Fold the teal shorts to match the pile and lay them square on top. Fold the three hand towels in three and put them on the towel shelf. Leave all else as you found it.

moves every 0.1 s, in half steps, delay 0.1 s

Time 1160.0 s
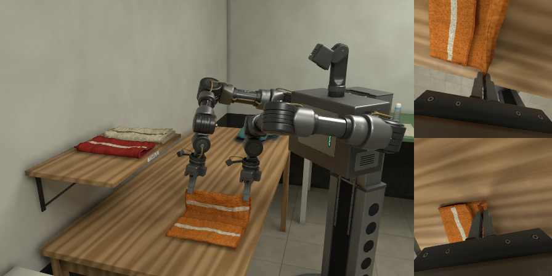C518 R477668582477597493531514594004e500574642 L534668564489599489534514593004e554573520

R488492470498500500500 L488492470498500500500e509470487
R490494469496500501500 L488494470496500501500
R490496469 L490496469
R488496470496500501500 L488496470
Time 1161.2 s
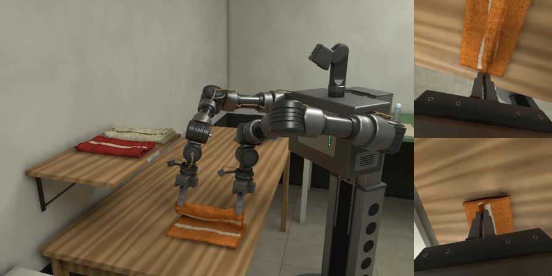C518 R469672559475596487531521593004e503581622 L525671540487598483534520592004e557572506

R489530464494498501500 L487532466495500503500
R491536471494500501500 L489536472494500501500
R492540475495500503500 L490540478494500501500
R494542485495500503500 L494542485
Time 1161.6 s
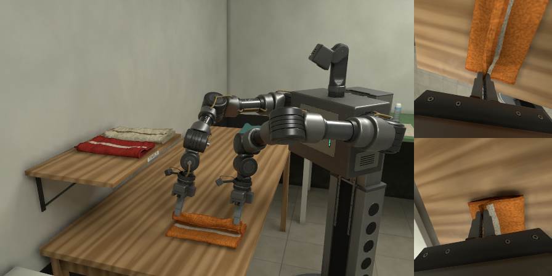C518 R466680552474595483531524592004e504588616 L522680534485597479534524591004e556577505

R498538490 L498538490497500503500
R497524497496500501500 L499524494
hold
L500500502498500500500
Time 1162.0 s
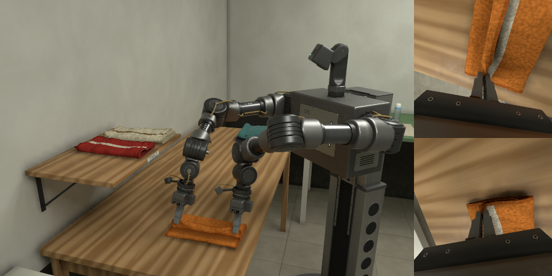C518 R466684551474595482530526592004e504592616 L521684533484596479533526591004e556581505

hold
hold
hold
hold
R499498494500500500511 L499500494500500500511
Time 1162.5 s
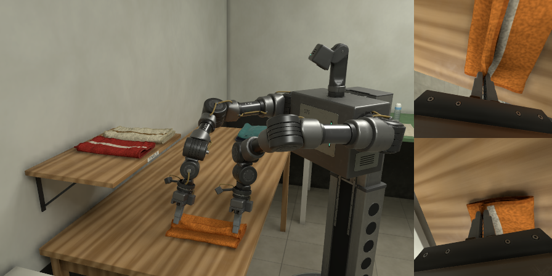C518 R466684551474595482530526592004e504592616 L522684533484596478533526591004e556581505

R498498490500500500526 L498500490500500500526
R497500486 L495500487
R497502488 L495500487
R496500491 L498500490
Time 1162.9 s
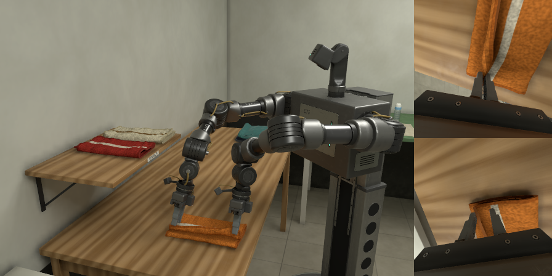C518 R465684549474595482530526592030e505592613 L521684531484596478534526591004e556581504

R497500495 L498500492
R497500488 L497500488
R495502481 L493502481
R494502475502500500500 L492502475
